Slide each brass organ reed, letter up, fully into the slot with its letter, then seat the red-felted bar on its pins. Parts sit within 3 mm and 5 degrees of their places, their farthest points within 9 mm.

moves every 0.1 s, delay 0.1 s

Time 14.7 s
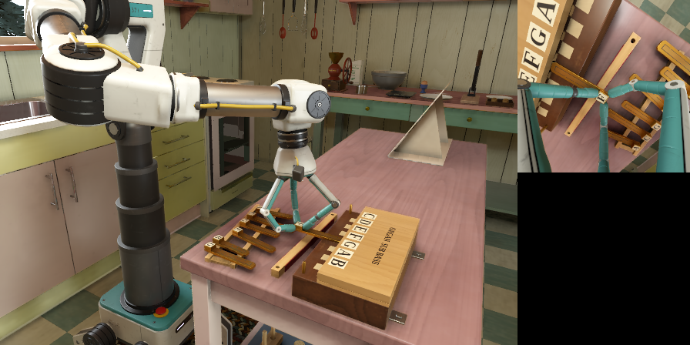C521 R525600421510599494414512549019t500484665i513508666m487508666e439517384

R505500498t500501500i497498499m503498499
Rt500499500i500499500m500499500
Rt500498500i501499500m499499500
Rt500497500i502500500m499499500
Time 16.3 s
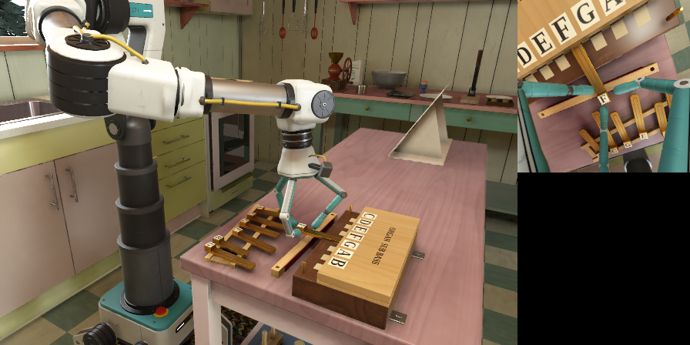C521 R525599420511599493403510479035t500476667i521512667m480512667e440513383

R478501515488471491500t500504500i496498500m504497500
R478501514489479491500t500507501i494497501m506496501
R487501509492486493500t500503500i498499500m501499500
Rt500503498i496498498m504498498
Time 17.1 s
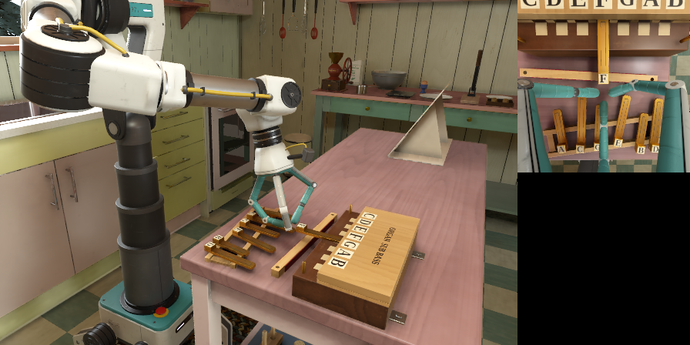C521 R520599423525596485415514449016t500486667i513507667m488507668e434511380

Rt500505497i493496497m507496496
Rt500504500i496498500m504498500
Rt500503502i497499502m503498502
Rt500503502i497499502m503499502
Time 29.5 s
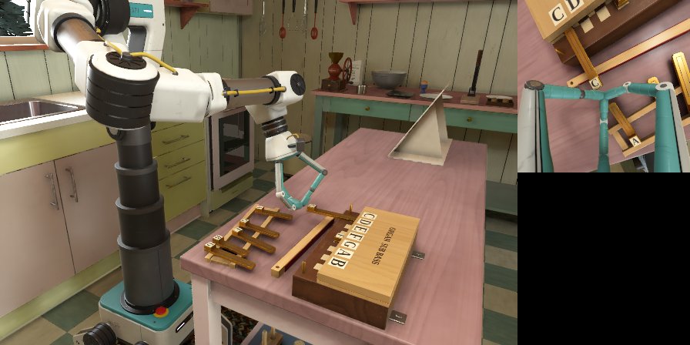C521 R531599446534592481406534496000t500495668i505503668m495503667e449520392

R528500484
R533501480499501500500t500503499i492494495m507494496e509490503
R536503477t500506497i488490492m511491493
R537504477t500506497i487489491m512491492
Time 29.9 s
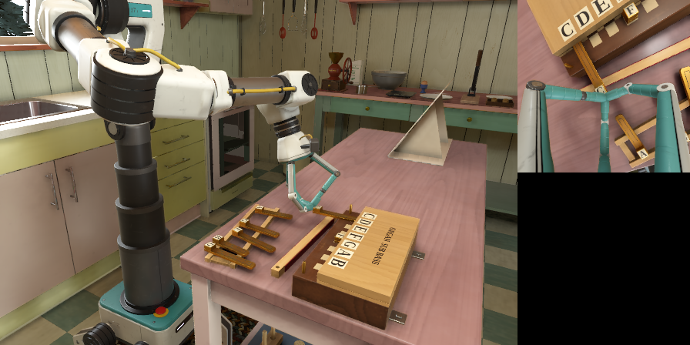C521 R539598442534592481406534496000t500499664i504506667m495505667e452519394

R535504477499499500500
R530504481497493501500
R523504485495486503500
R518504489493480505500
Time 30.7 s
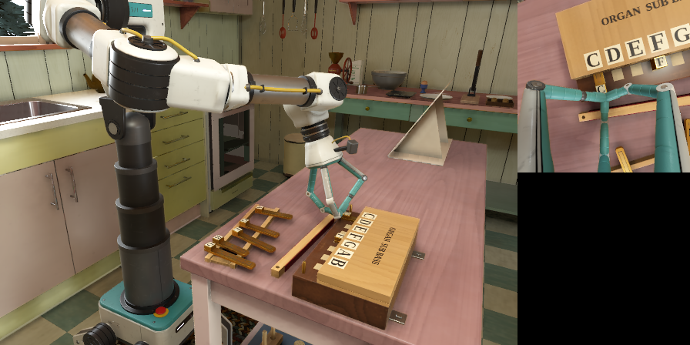C521 R552598435534592481410526465000t500499664i503505667m495505666e457514397

R517504491
R517505491
R515505492
R511505494
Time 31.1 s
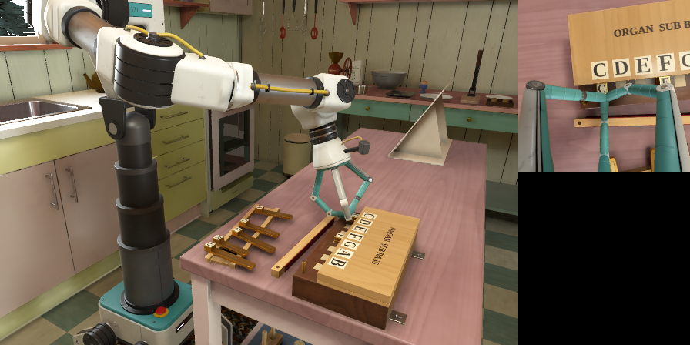C521 R555598433534592481413523457000t500499664i503506666m495505666e459514398

hold
hold
hold
R498504501
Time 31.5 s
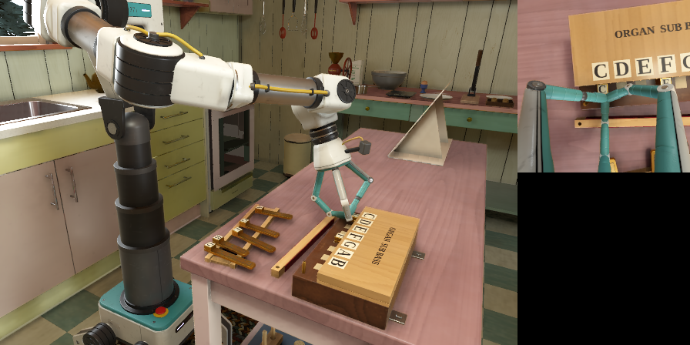C521 R555598433534592481413523457000t500500663i503507666m494506666e459514399

R487502508t500502500i492491496m509492496
R475499515501501501500t500494502i501496499m501497499
R463494522502504501500t500493503i504499501m498500501
R452490527507512502500t500490502i508504500m493504501
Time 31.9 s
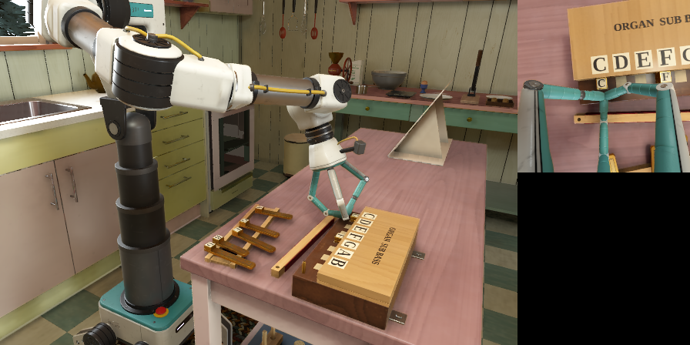C521 R550598436534592481412524458001t500493666i506503667m494503667e457514396

R445489529512522502500t500487502i512507501m489507501
R443492529515531504500t500486500i512507500m488507500
R442495529517536505500
R442498529517539506500m496502500
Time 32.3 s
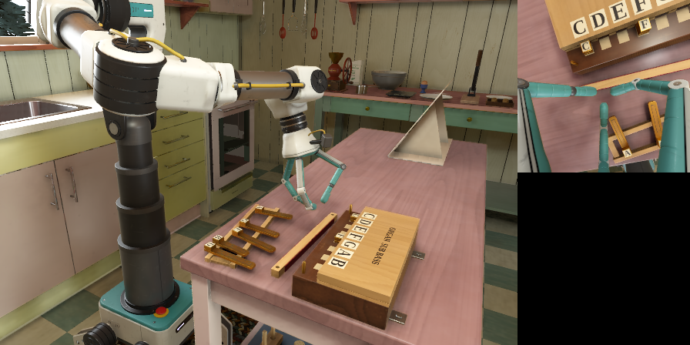C521 R532595445526595486404525488033t500477667i519511668m481511667e451517392

R442501529516540506500
R440505530513535506500
R441508530510528506500e482514494
R450512526506518504500
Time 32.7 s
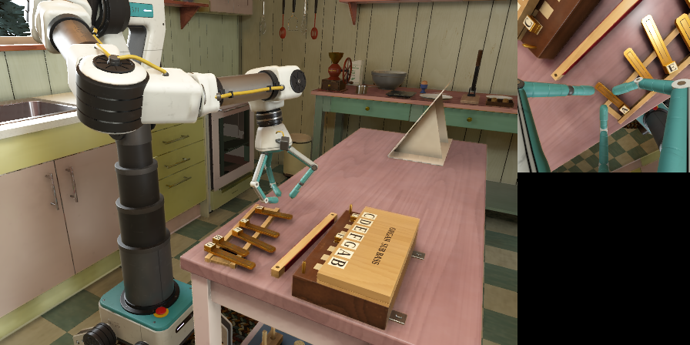C521 R512596454516598493406517529035t500476667i520512667m480512667e444523390

R462514520
R477513513
hold
hold
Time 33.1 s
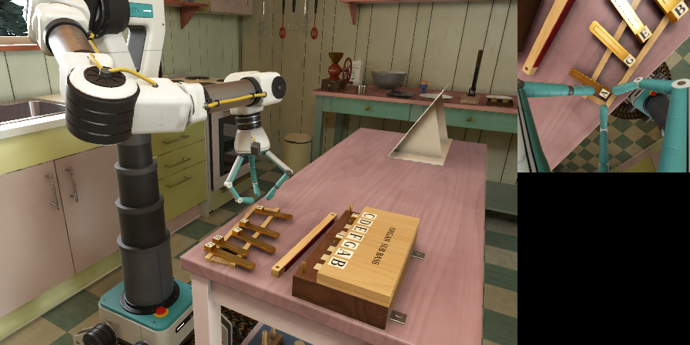C521 R503600458514599494408515537035t500476667i520512667m480512667e442526390

hold
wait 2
R501505511500500501500t500502500i498499500m502499500
R502511519t500502499i498499499m502499499
R502519521t500505498i494496497m506496497
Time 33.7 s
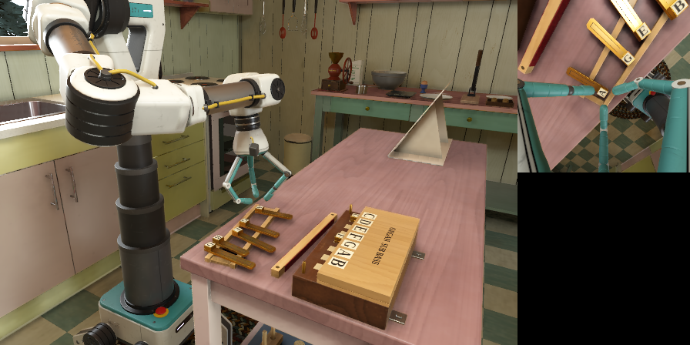C521 R502601460513599495408514537032t500477667i519511667m481511667e443527391

R502524517t500501500i499499500m501499500
R502520509t500504499i496498499m504498499
R504513504t500499502i502502502m498502502
R511506497
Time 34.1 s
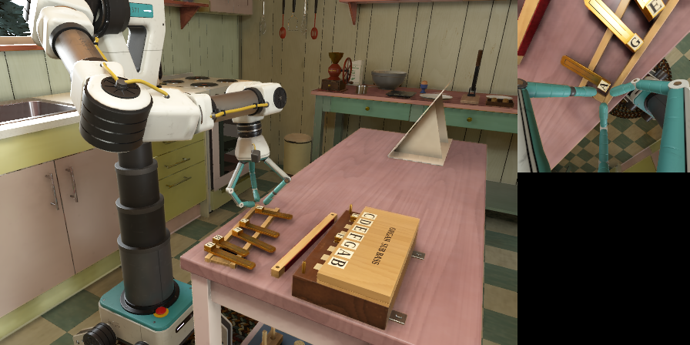C521 R503607464512599495408514537024t500481666i515509666m485509666e445531395

R518503493
R523501491
R523501491i501500500
R517500494
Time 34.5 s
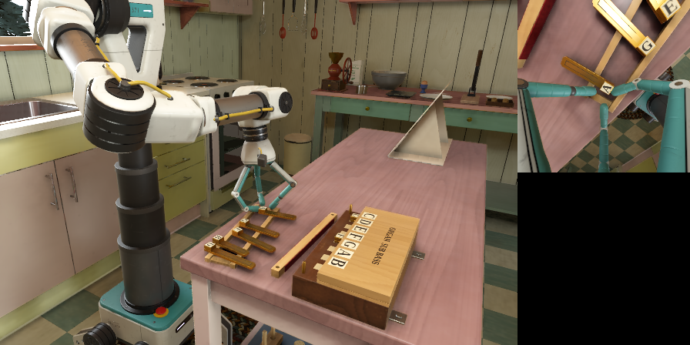C521 R508608462512599495408514537029t500479668i518511668m482511668e447530395

R510500497
R503497499
R499494499
R496493491
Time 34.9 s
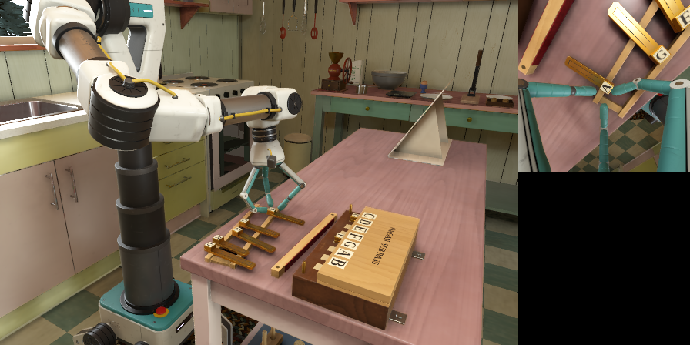C521 R512607461513599495408514537030t500479668i518511668m482511668e447529396

R495496484
R496500485
R497504492
R498506499
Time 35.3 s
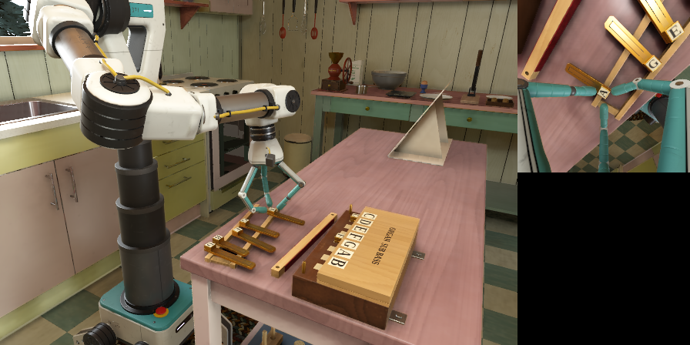C521 R511606456513599495408514537030t500479668i518511668m482511668e444528393

R497506502
R497505503
R496504503
R497505502
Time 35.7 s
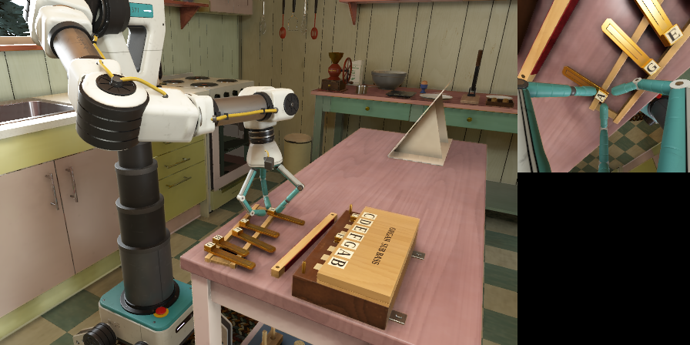C521 R510608457513599495408514537030t500479668i518511668m482511668e444529393

R498507502
hold
hold
hold
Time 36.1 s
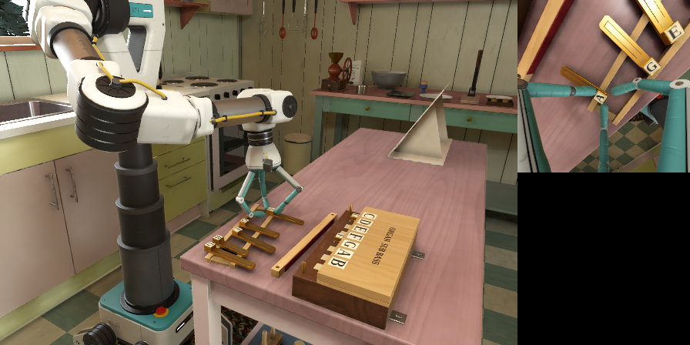C521 R510609457513599495408514537030t500479667i518511668m482511668e444529393

Rt500501500i499499500m501499500
Rt500503499i496497498m504497498
R499503501t500507497i491495496m508495496
Rt500511494i488493493m512493493
Rt500509496i491495495m509494495
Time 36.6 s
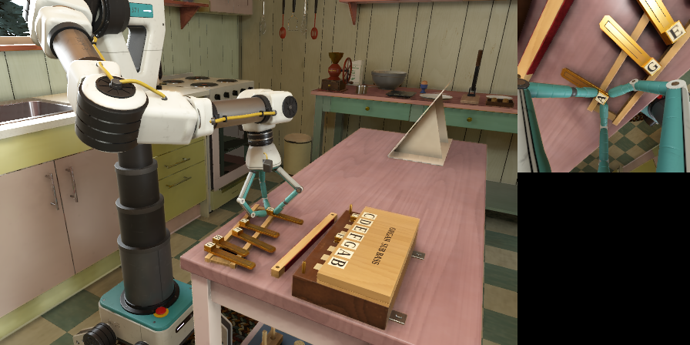C521 R510609457513599495408514537019t500483665i513507665m487508665e444529393

Rt500506498i493496497m508495497
R499500501t500507498i491495496m509494496
R499498501m510494496
R499491499i490495495m510494495
R500481494
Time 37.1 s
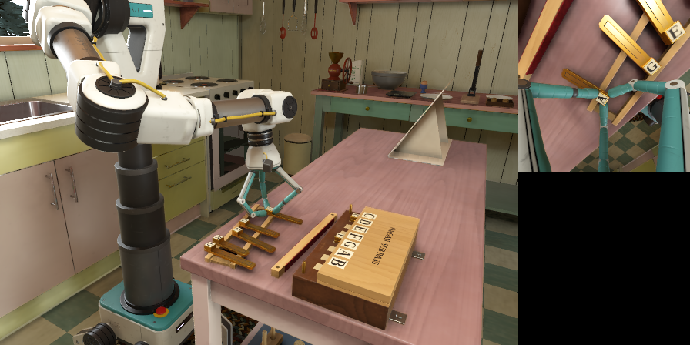C521 R509609457513599495408514537018t500484665i513507666m487508666e444529393

R500471482500501500500
R500465466500503500500
R499465451501505501500
R499470441501507501500
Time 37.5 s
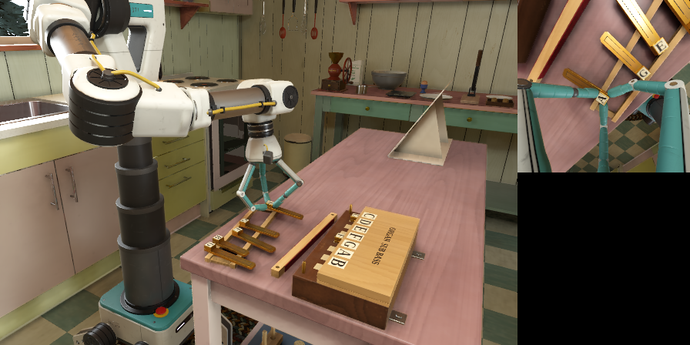C521 R510600450512599495409514539018t500484665i513507666m487508666e440523387

R499477435501508501500
R500484432500508501500
R500493431500507501500e469480480
R501502432500505501500
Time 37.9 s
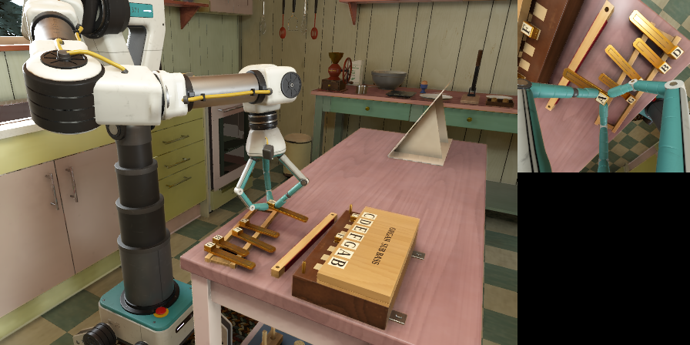C521 R510593429511599495412512546018t500484665i513507666m487507666e430517379

R501512440
R501520456499502500500
R500520473i490496494m511495494
R501514488
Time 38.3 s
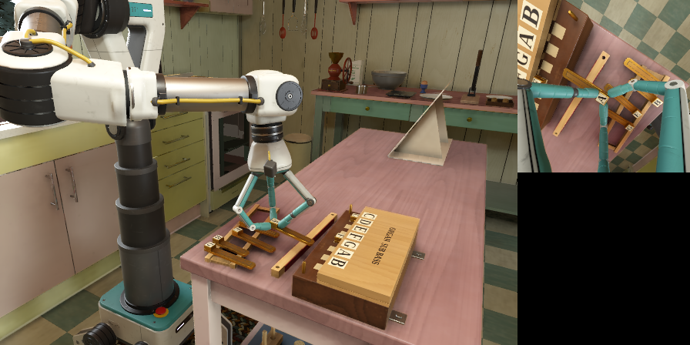C521 R511597411509599495414511549018t500485665i513507666m487508666e424516377

hold
hold
hold
Rt500504500i489495493
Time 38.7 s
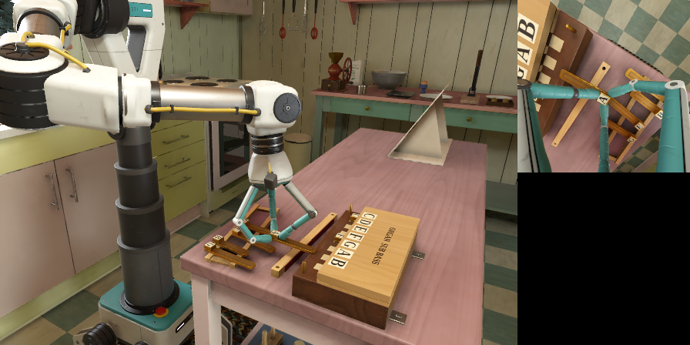C521 R511599409510599494414512550018t500486664i513508666m487509666e424517377

R499501501
R501501499500501500500
R505502495500502500500
R511502491500503500500
R518502487i488495492m511493493
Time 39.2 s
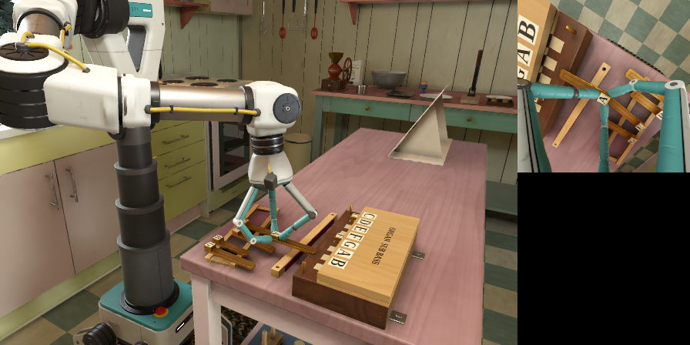C521 R512599408511599493415512551018t500486664i513508667m487509667e424517377

R521502487
R520501489
R515501492
R510501495t500503501m512493492
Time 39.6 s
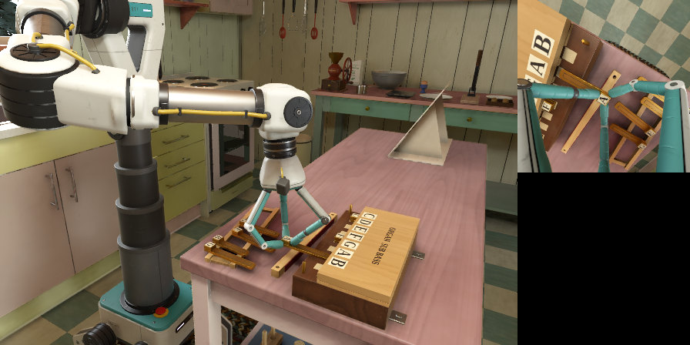C521 R518599404510599493416512552018t500486664i513508667m487509667e428517379

R506501497501500501500t500501500i494497496m506496496
Rt500499500i500499500m500499500
Rt500498500i501500500m499500500
R502500499500500500500t500497500i501500500m499500500
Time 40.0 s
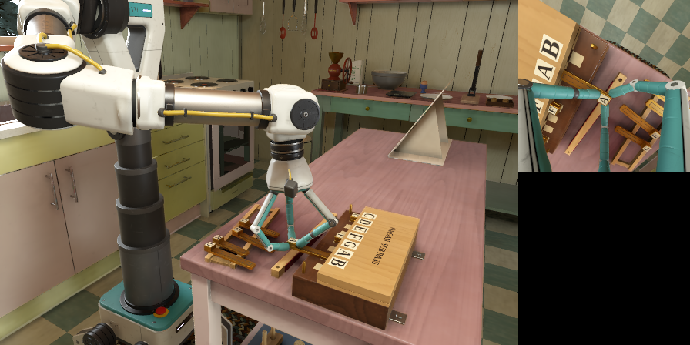C521 R520600403510599494415511552020t500486664i514509667m486510667e429517379

Rt500497500i502501499m499500499
Rt500497500m498500499
Rt500493502i507503500m493503500
Rt500493503i506503501
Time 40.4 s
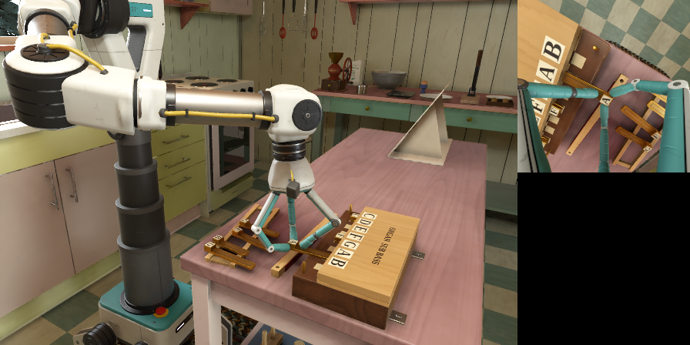C521 R521600403510599494415511552026t500482664i516510666m483511667e429517379

hold
Rm499500500
R499500501499488501500t500499501i501500500
R499500501496466502500t500499501
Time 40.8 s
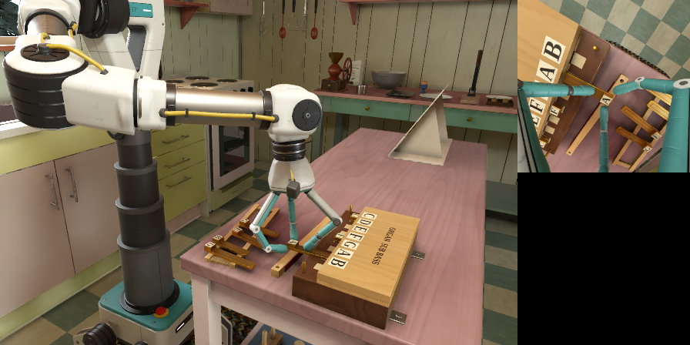C521 R521599403510599494415511552038t500476667i521513667m478513667e429517379

R499500501494445503500
R500500502493433504500
R494501506492436503500t500501500i499499500m501499500
R484501513490450499500t500505498i495497498m505497498
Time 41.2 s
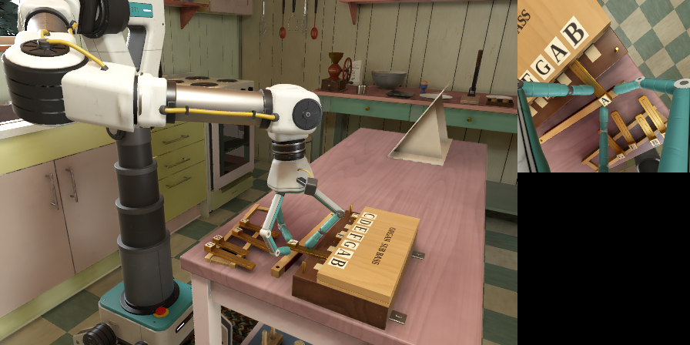C521 R520599403510599494401510498039t500475668i522513667m478513667e430515379

R477501517489464494500t500505500i496498500m504498500
R476501518489473490500t500504501i496498501m504498501
R481501513491480491500t500504501i497498501m507496501
R490501507494488494500t500505500i496498500m504498500
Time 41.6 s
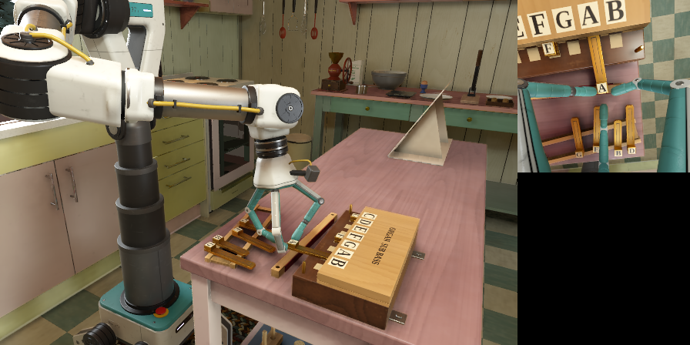C521 R515600406520597488411513456027t500481668i517510667m483510667e421513375

R497501503497494497500t500505500i496498500m504498500
Rt500504500i496498500m503498500
Rt500501499i498499499m502498499
R500500501t500505497i494497497m506496497
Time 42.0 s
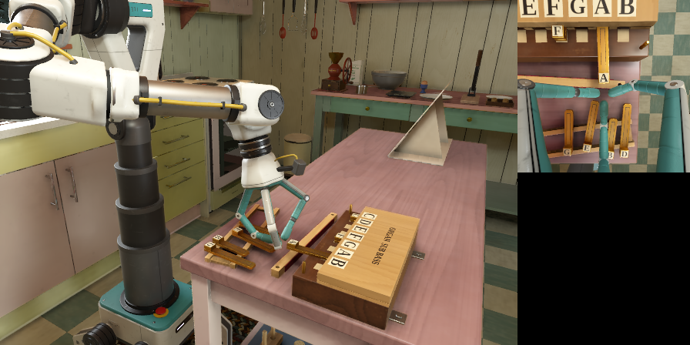C521 R514600407525596486415515449015t500487667i512507667m489507667e420513374

Rt500505500i496498500m504498500
hold
Rt500503502i498498502m503499502
Rt500504501i497498501m503498501
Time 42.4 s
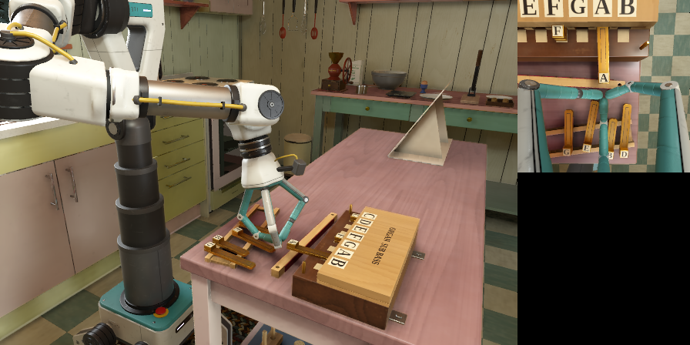C521 R514600407525596486415515449005t500492667i508505667m493504667e420513374

Rt500505500i496498500m504498500
Ri495498500m503498500
R504500499t500503498i497498498m503498498
R512501494t500503497i496497497m504497497
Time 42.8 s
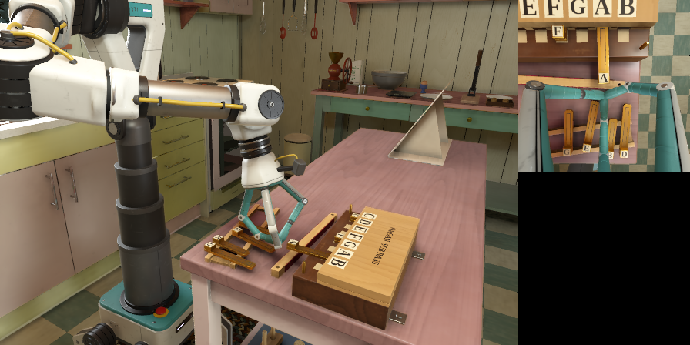C521 R514599407525596486415515449000t500495668i506504669m495503669e420513374

R520500489t500504498m505497497
R525501486
R527500484
R529500482t500506496i493494496m508495495
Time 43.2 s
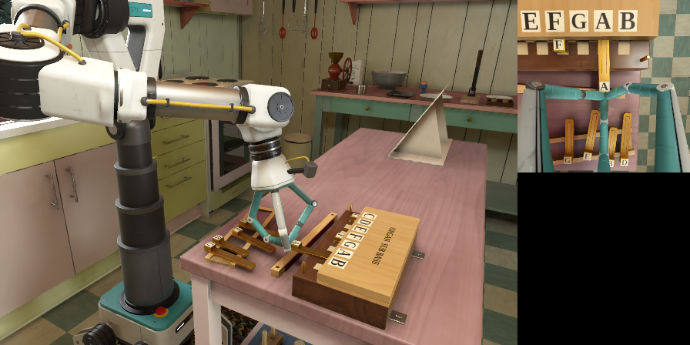C521 R520600404525596486415515449000t500496667i505504667m495504668e424514376

R530500482t500510494i489492493m513492492
R530500481t500510493i488491492m514491491
R528501483
R525501484
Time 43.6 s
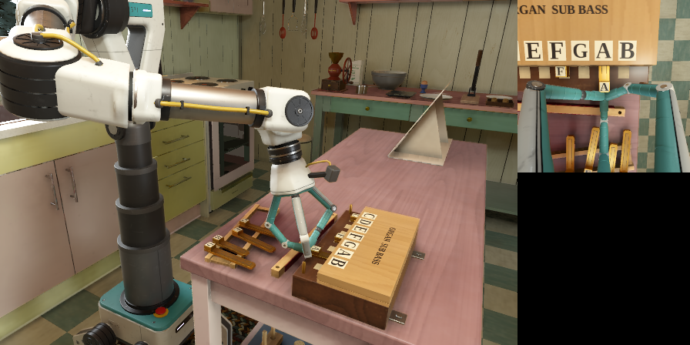C521 R529600399525596486415515449000t500497667i504504667m495503667e429514378

R521502487e513496504
R517503488m513492492
R513504491
hold
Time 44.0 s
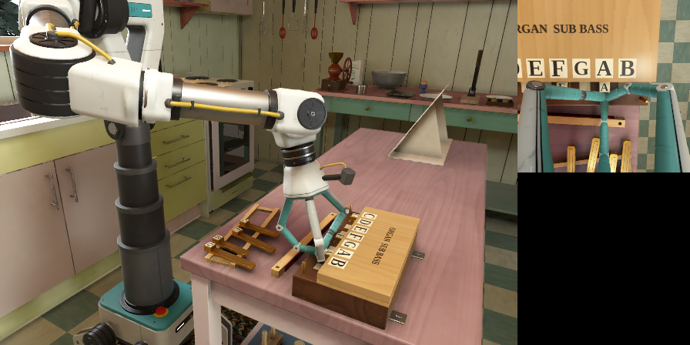C521 R533600397525596487415514449000t500498665i504505666m495504666e433514380

hold
Ri489490494
hold
Rt500507496
hold
R505503494t500506497i491491495m512491495
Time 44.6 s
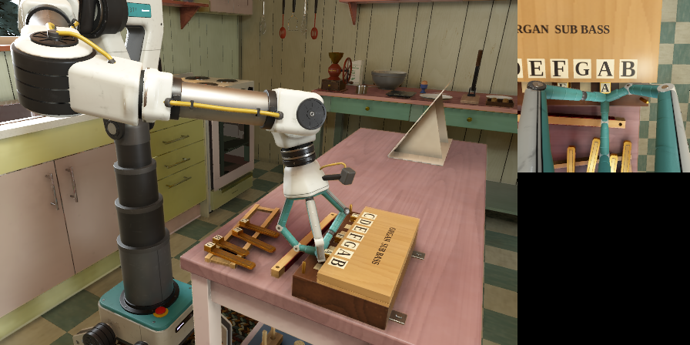C521 R533600397525596486416515448000t500499665i504506665m495505666e433514380

R495502500t500500499i496494498m505495498
R484499509t500493502i504498501m498499501
R475495519501502501500t500490502i507501502m494502502
R466492532503509501500m495503501
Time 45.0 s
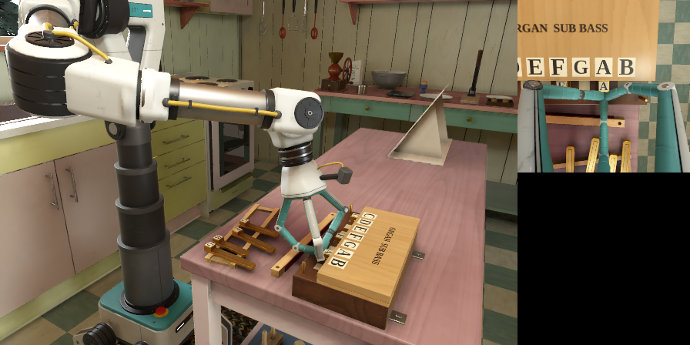C521 R530599398525596486415515449005t500491667i507504667m493504667e430513378

R462489542506521500500t500491501i508504501m492505501
R463490547509531500500t500489500i510506500m489506500
R465493546511538500500t500490500i509505500
R468496544511541500500
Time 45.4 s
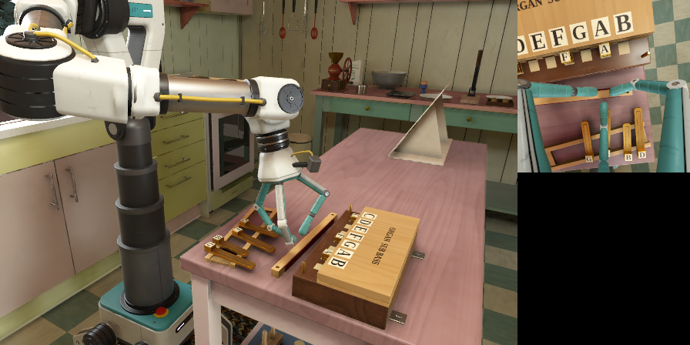C521 R518596411522597488405518475031t500478668i519511667m481511667e426514377

R470498542511542501500
R470499543511542501500
R469502544510543502500e501510504
R467503547509540502500
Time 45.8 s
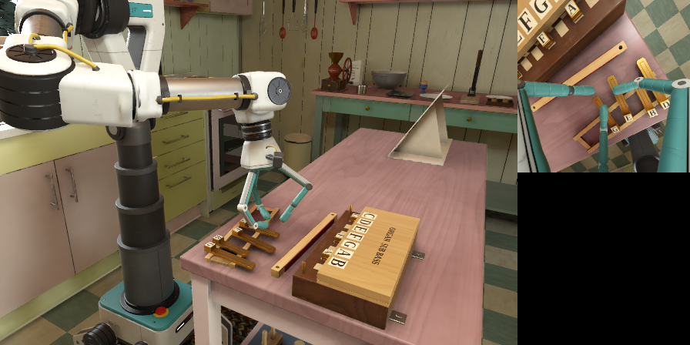C521 R508596424516598491404518523035t500476668i521512668m480511667e425518378

R464506550507535502500
R466510548505525501500
R472514540503515501500
R481513527
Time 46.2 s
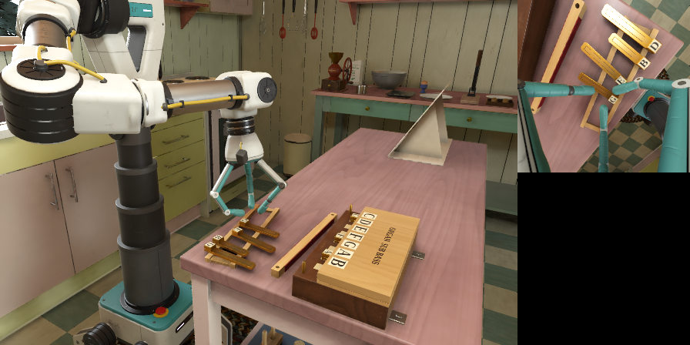C521 R497598439512599493416514552035t500476668i521512668m480511667e426524381

R489509515
R495505507
hold
hold
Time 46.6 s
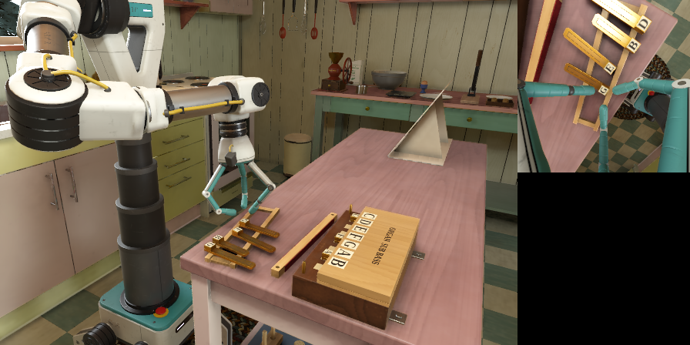C521 R494601442511599493417513554035t500476668i521512668m480511667e426526381

hold
R500507502t500503500i498499500m502499500
R500514502499500500500t500503498i496498498m503498498
R500519502t500502500i498499500m502499500
R500520501
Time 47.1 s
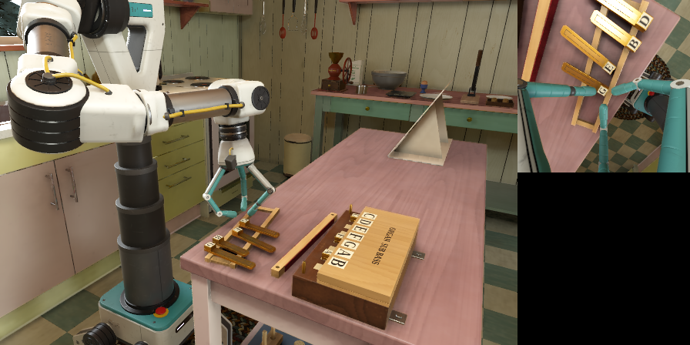C521 R494604442511599493417513554029t500479667i518510667m482510666e426527382

R500517501
R499514502
R497510503
R495506504
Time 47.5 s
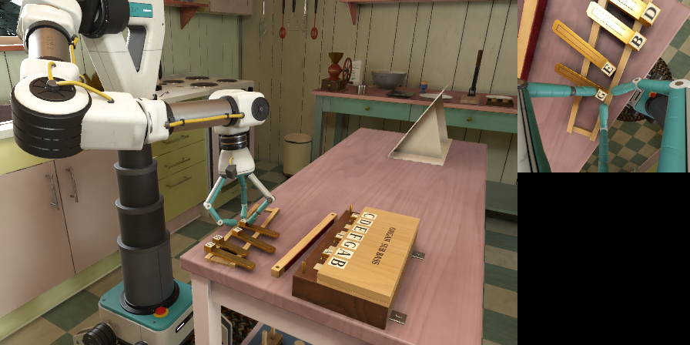C521 R494608443511599492417513554029t500479668i518510668m482510667e426529383

R495504503
R496505503
hold
R498505502500500500500
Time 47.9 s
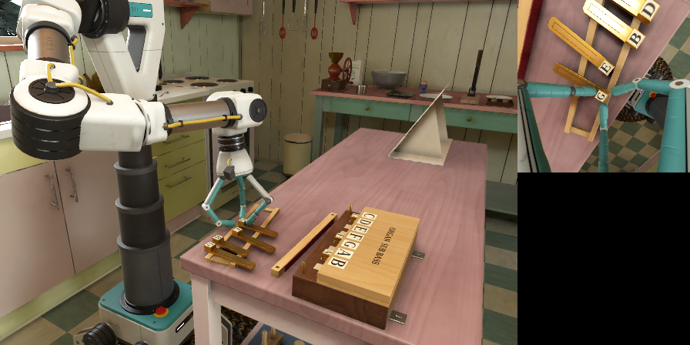C521 R493609443512599492417514554029t500479667i518510668m482510667e425529383

Rt500502501i498499500m502499500
R498504501t500501500i498499499m502499499
Rt500504498i494497497m506497497
Rt500508497i490494495m510494495
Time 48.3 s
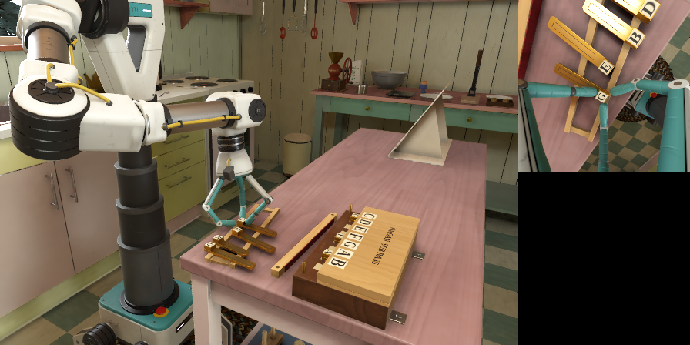C521 R493609443512599492417514554023t500481665i515509666m485509666e425530383

R499503501t500509496i489494494m511494494
Rt500506498i491495496m508496497
Rm508496496
R499500501t500506498i491494495
R499496501
R501486498i490494495m509495496
R505475494t500503499i494496497m505497498
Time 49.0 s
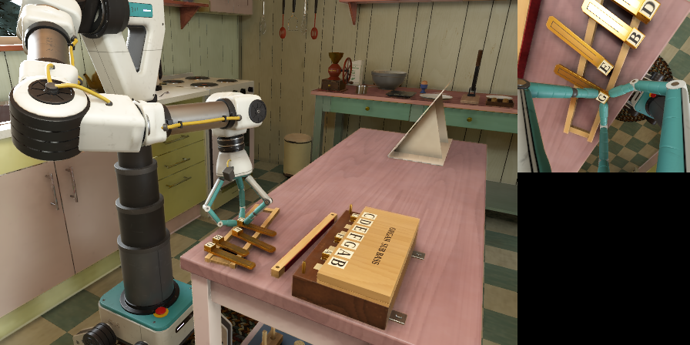C521 R493609443512599492417514554019t500484665i514508666m487507665e425529383

R514465483500499500500
R523461472500498501500t500504498i493496496m506497497
R531464460500497501500t500506497i492496495m507497496
R537472453501496501500t500507497i491495495m508496496
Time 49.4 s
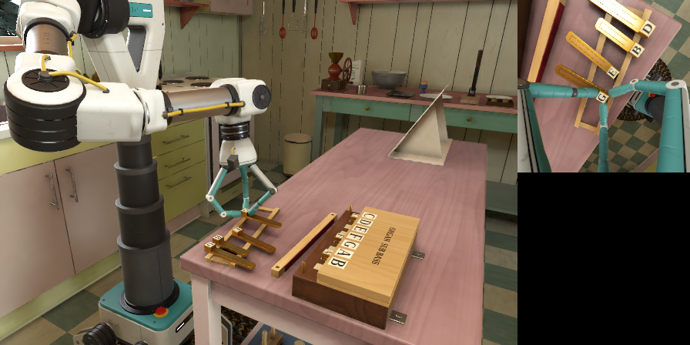C521 R497598437511599493416513553020t500483665i514508666m487507666e426523380

R540487450501496501500t500507496i490495494m509495495
R539501451
R531513462500498500500
R521520474t500506497
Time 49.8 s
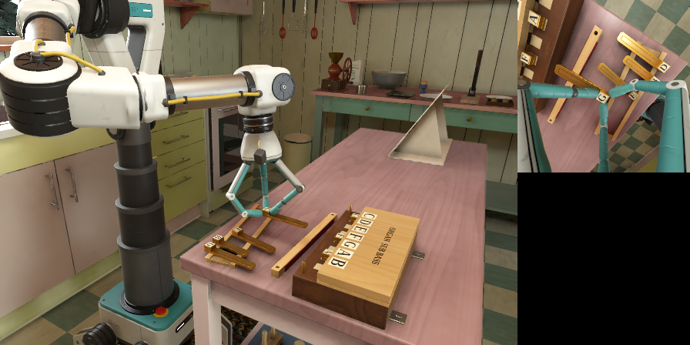C521 R510594422510599494414511550019t500484665i514508666m487508666e428520379

R511518487e502499500
hold
hold
hold
